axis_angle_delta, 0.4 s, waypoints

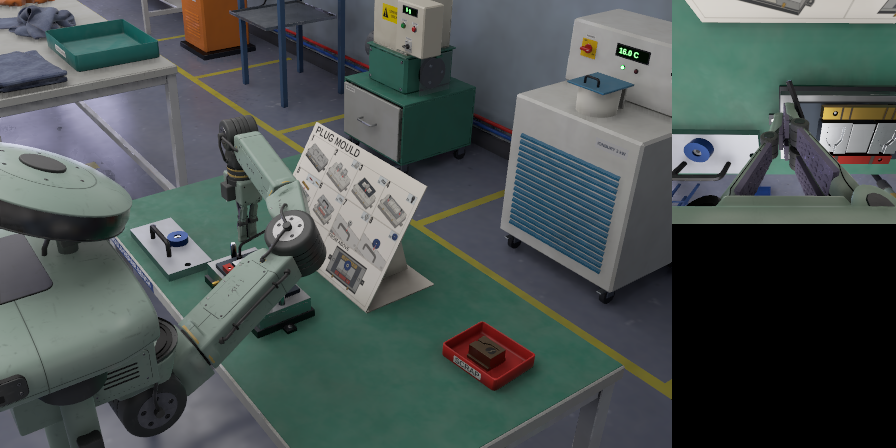R 624 396 99, 0 -1 -100, 1 -100 1, 0. Base. Camera -31 -950 984, 48 72 -50, 83 -56 0

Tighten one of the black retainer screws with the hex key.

position: -3.3 -7.7 0.0; rotation: 0.82 -0.54 -0.16 0.5
base: 0.0 0.0 0.0
